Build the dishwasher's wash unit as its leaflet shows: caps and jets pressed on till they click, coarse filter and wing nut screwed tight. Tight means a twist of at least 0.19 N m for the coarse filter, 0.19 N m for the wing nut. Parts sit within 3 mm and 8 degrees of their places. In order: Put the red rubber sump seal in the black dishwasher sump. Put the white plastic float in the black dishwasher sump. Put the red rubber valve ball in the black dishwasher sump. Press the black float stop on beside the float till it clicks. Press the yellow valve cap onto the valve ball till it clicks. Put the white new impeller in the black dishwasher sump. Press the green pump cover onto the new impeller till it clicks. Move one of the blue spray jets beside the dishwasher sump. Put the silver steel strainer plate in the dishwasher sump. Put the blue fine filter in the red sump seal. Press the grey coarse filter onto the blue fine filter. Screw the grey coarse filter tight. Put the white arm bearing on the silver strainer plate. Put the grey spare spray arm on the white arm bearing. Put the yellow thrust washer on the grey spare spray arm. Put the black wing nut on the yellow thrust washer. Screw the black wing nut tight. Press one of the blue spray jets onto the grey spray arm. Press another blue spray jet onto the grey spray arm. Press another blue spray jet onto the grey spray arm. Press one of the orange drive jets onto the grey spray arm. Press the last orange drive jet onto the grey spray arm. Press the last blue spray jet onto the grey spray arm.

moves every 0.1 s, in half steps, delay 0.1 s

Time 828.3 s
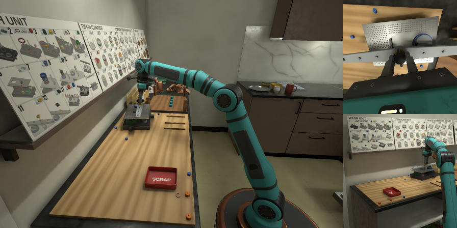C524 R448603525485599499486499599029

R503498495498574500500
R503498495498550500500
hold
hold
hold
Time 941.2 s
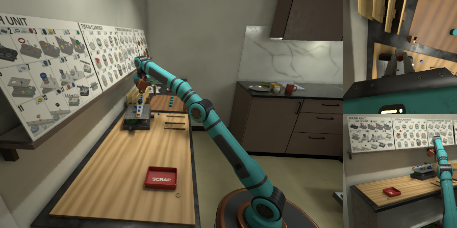C524 R445602571494599514592500539018

hold
hold
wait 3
R503496493
hold
hold
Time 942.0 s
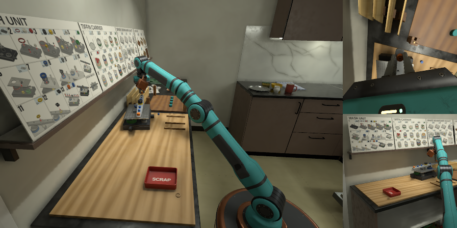C524 R445603572494599513592500540018

hold
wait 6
R501504496
R501512496
R501516496
R501516496
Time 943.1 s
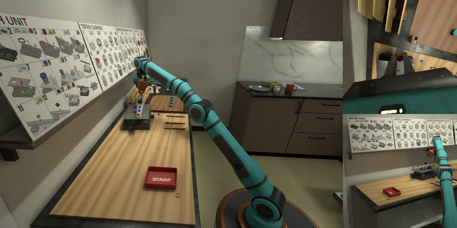C524 R444604571494599514592500540018

R501512496
R502510498
R504510497
R504510497
R502510498
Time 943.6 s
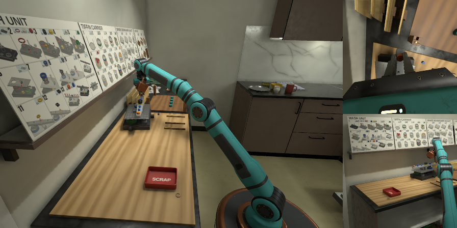C524 R444607571494599514592500540018

R502510498
R502512498
R502512498
hold
hold
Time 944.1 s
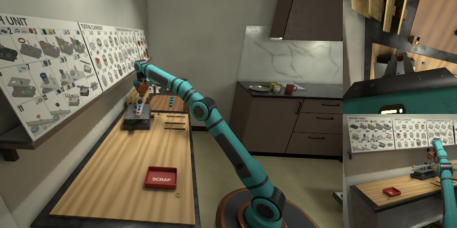C524 R444609571494599514592500540018

hold
R501496496
R501488496
R501480496
R503474495
R503470495
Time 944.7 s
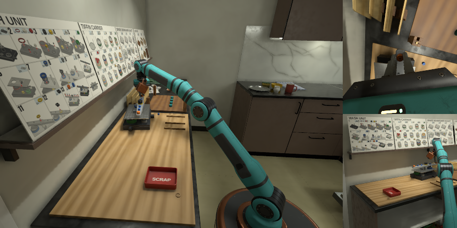C524 R444608571494599514592500540018

R504470497
hold
hold
hold
hold
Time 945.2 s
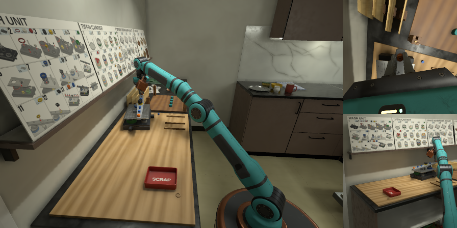C524 R444604571494599513592500540018

hold
R504502499
R504510499
R504512499
R502510498500500502514
R502504498500500500511
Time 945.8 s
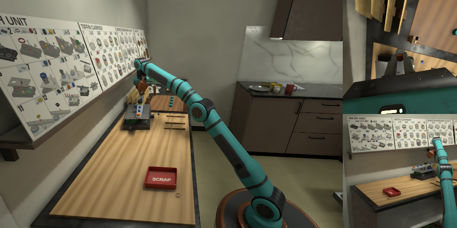C524 R444606571494599513592500540018

hold
R502498498
R503494495
R509480484502498502500
R518468474502496502500
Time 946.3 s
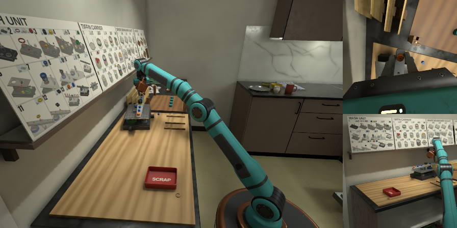C524 R444607571494599513592500540029

R536464463504492501500
R556474459504490501500
R578498459505486503500
R597526462507486505500
R605560465507484505500
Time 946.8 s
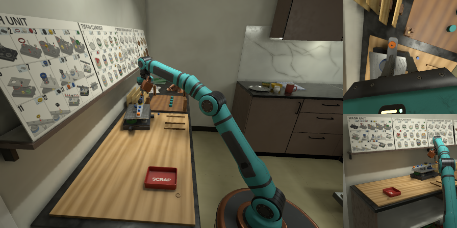C524 R453603564492598516589500545029

R604584467507486505500
R592602469507486505500
R580608471507488503500
R562600474505490503500
R547586479502492502500
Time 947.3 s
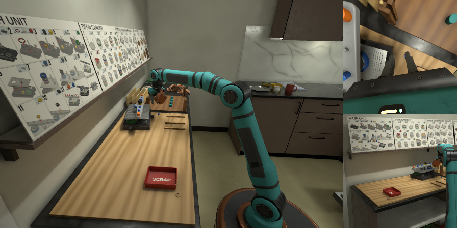C524 R470619559488597519585500553029

R530560486502494502500
R517538491
R507518495
R503508495
hold
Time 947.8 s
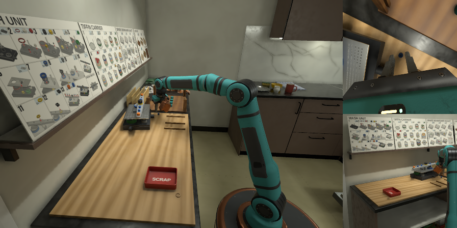C524 R477633556486597521582500557029

hold
hold
R504506499
R504514499
R504524499
R502528498
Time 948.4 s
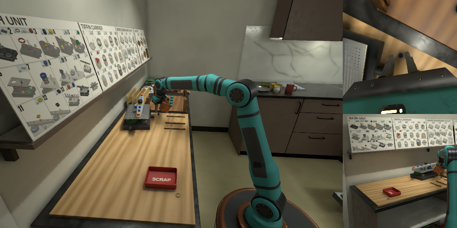C524 R477634556486597521582500557029

R502526498
R502520498
R502512498
hold
R502502498
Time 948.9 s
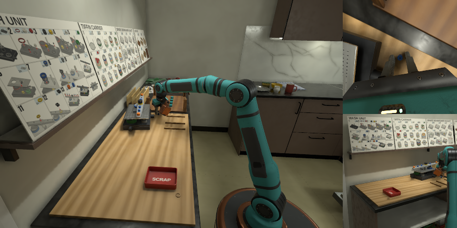C524 R477639556486597521582500557029

hold
R502498498500500500478
hold
hold
hold
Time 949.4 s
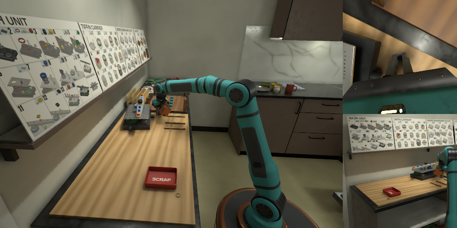C524 R477640556486597520582500557014

R502490498
R502478498
R502462498
R504446497
R502438500
R502438500
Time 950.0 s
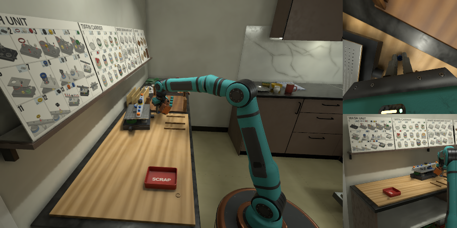C524 R477637556486597520582500557014

R502454500
R502470498
R502486498
hold
hold
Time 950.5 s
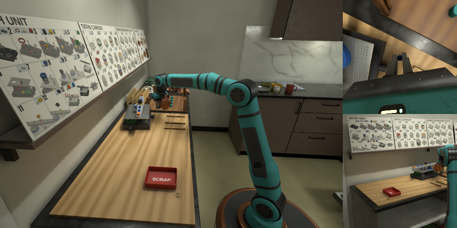C524 R477627556486597520582500557014

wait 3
R502496500
hold
hold
R490482500
R478466500
R457442500
R441424500
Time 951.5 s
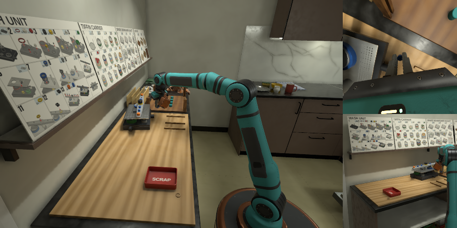C524 R475624556486597520582500557014

R427408501
R417402501
R411404500500498500500
R409412500
R415430501
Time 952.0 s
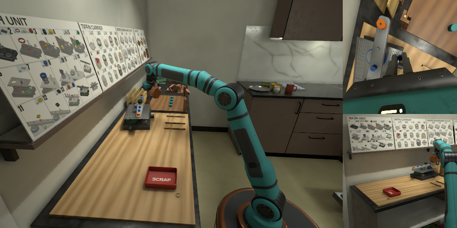C524 R459607557486597520582500557014

R427448499
R447470497
R465486498
R484496499
R492500499
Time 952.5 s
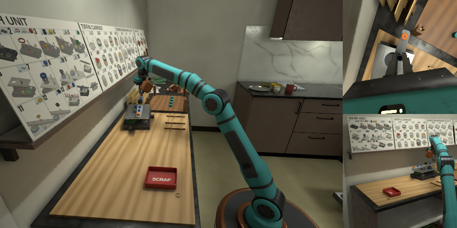C524 R446599557486597520582500557014

hold
hold
hold
hold
R502510498500502502500
R502522498
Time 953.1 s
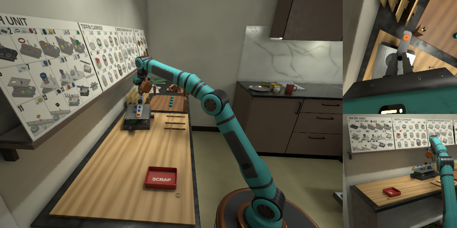C524 R445599558486597520582500557014

R504526497
R504522497
R504516497
R502514498
R502512498
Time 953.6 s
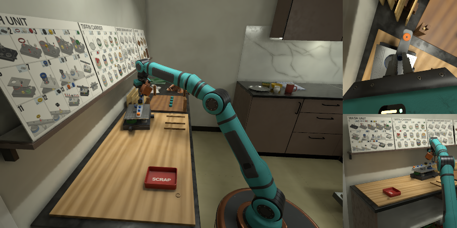C524 R445604558486597520582500557014

R502510498
R502510498
R502510498
R502510498
R504508497
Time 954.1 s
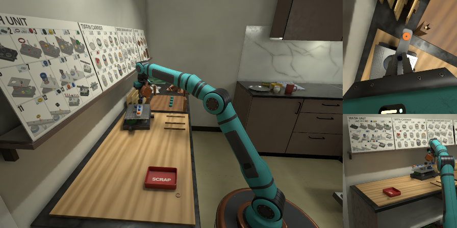C524 R445607558486597520582500557014

R504506497
hold
hold
hold
R502498498
R502492498
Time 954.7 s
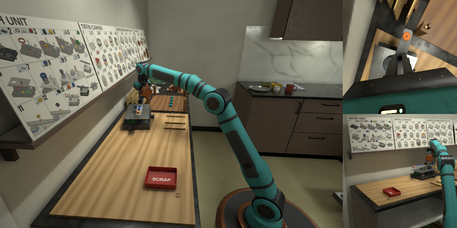C524 R445608558485597520582501557014

R502486498
R502482498
R502478498
R502478498
hold
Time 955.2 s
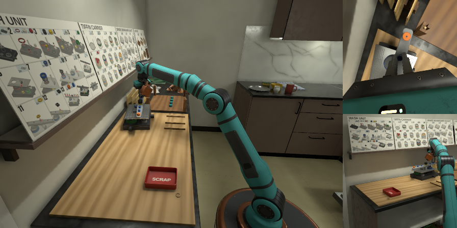C524 R445606557486597520582500557014

hold
R502492500
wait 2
R506498499500502500500
R508504501500504500500
R508506501
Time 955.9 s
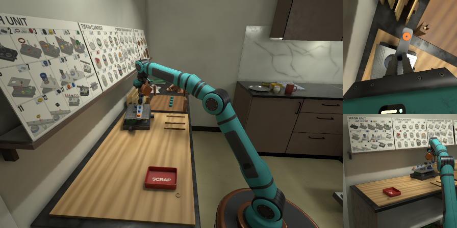C524 R445605557486597520582500557014

R506504499500504500514
R504502499502502500511
hold
hold
R502494498
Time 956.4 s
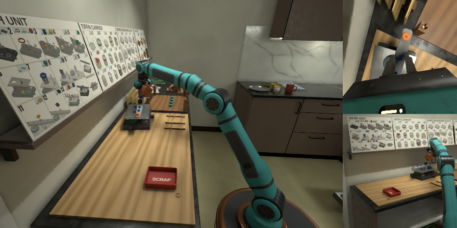C524 R446606558487597520584500555025

R502480498
R504464497
R512446498
R522434496500500500540
R532426496500500502540
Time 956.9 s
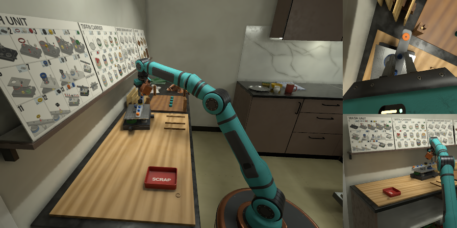C524 R446602558487597521584500555025

R540424495500500500540
R542428496500500500520
R540434497
R532450496
R522464496
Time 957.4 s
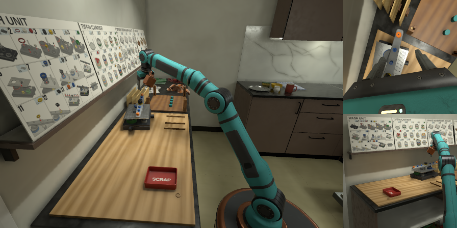C524 R452589557486597521584500555080

R513478496
R510488498
R506492499
hold
hold
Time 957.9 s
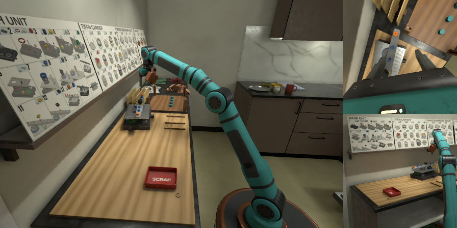C524 R456584557486597521584500555080

hold
hold
hold
hold
hold
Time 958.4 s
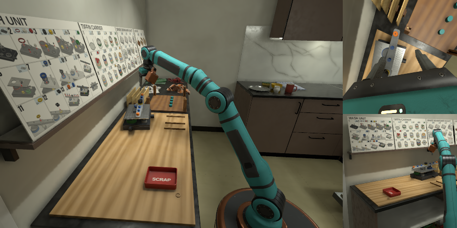C524 R456584557487597521584500555080

hold
hold
hold
hold
hold
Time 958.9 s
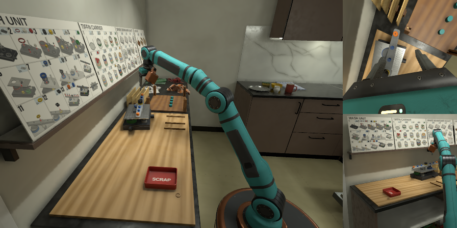C524 R456584557487597521584500555080

done
